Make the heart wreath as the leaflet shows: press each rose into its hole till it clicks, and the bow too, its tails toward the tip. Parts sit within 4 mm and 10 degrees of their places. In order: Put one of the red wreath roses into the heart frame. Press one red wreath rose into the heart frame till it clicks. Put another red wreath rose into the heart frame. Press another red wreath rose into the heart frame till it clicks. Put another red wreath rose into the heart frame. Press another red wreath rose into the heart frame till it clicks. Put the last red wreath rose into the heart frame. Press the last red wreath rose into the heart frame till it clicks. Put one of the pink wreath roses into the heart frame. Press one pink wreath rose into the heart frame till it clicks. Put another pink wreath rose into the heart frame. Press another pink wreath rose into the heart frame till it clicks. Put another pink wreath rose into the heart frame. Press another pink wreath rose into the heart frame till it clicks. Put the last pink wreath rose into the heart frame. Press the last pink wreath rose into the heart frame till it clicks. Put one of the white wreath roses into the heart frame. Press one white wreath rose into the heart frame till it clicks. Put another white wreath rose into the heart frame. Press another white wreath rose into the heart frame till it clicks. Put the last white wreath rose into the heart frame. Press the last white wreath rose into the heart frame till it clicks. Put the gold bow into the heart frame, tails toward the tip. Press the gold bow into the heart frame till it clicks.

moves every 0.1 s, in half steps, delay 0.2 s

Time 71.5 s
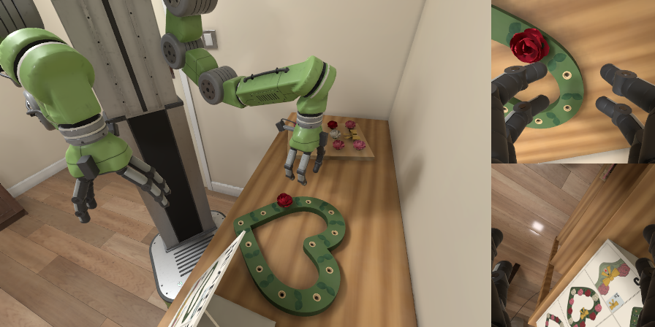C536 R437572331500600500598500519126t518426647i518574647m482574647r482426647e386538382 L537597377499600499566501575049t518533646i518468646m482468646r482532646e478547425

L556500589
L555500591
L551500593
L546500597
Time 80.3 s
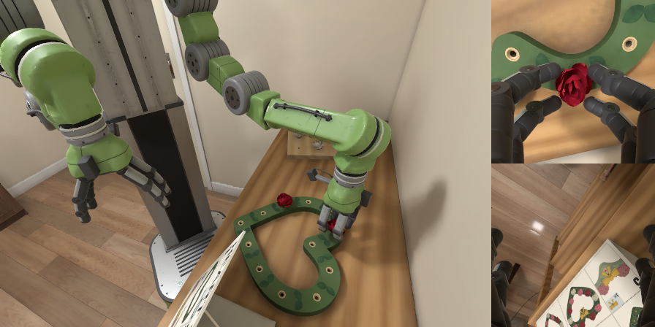C536 R437573331500600500598500519126t518426647i518574647m482574647r482426647e386538382 L549612341500600500570500571023t518520646i518481646m482481646r482519645e498545399

Lt500498499i500502499m500503499r500497499
Lt501500500i500500501m500500501r500501500
Lt500501500i500499500m500499500
Lt500502500i500498500m500498500r500502500
Lt499503500i500497500m500497500r500502500
Lt500503500i500497500m500497500r500503500
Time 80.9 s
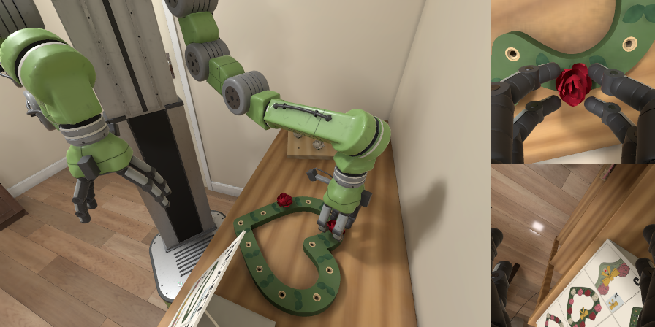C536 R437573331500600500598500519126t518426647i518574647m482574647r482426647e386538382 L549612340500600500570500571026t519522646i518480646m482480646r482521645e498545399

Lt500509500i500490500m500490500r500509500
Lt500508501r500509501
Li500493501m500493501
Li500496501m500496501r500504501
L499492502
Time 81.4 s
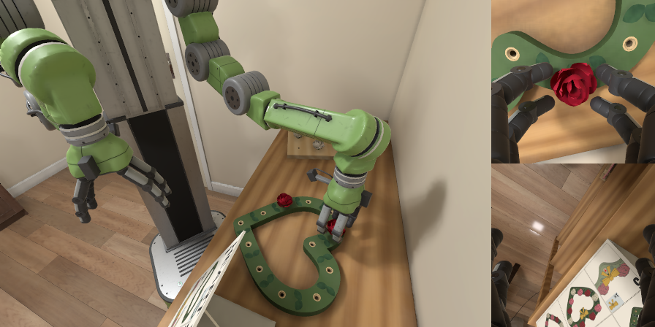C536 R437573331500600500598500519126t518426647i518574647m482574647r482426647e386538382 L549612340500600500570500571042t518530646i518472646m482472646r482528646e498545399

L499480502i500499500m500499500
L499474502
L499474502
L497482501
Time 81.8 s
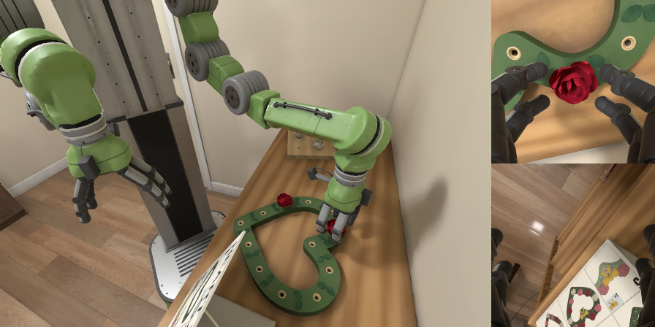C536 R437573331500600500598500519126t518426647i518574647m482574647r482426647e386538382 L549610340500600500570500571047t518532647i518468647m482468647r482531647e498544399

L497490501
hold
L499498502
hold
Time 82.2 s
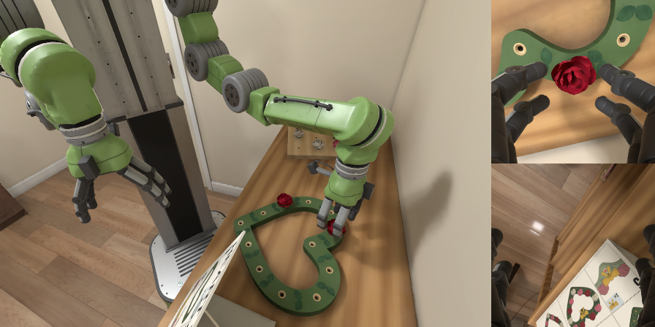C536 R437573331500600500598500519126t518426647i518574647m482574647r482426647e386538382 L549607340500600500570500571048t518532647i518468647m482468647r482531647e498544399

hold
L499500502t500497500i500503500m500503500r500497500
Lt500491500i500509500m500509500r500492500
L499500502t500488500i500512500m500512500r500488500
L499502502t500488500i500512500m500512500r500488500
Lt500498500i500505500m500505500r500495500
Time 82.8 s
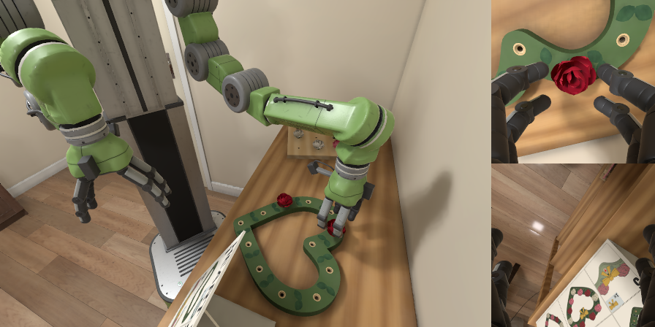C536 R437573331500600500598500519126t518426647i518574647m482574647r482426647e386538382 L549607341500600500570500571041t518528647i518471647m482471647r482529647e498544399

L497500501t500495498i500507498m500507498r500493498
L497500501t500497500i500502500m500503500r500498500
L499502502t500499500i500502500m500502500r500499500
L499504502t500497499i500506498m500506498r500494498
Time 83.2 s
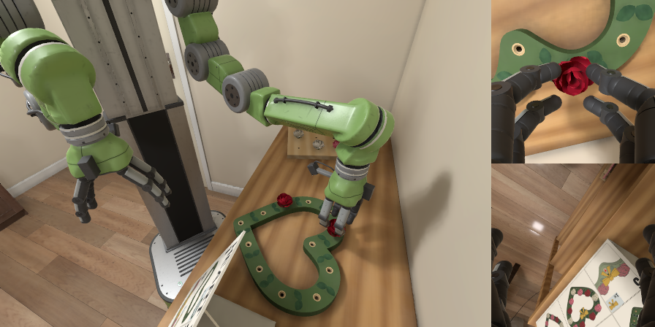C536 R437573331500600500598500519126t518426647i518574647m482574647r482426647e386538382 L549608340500600500570500571021t518519646i518482646m482482646r482518646e498544399

L498506503t500498500i500503500m500503500r500497500
L498512503t500497499i500504499m500504499r500497499
L498520503t500495498i500509497m500507498r500492497
L498528503t500492497i500514495m500511496r500488495
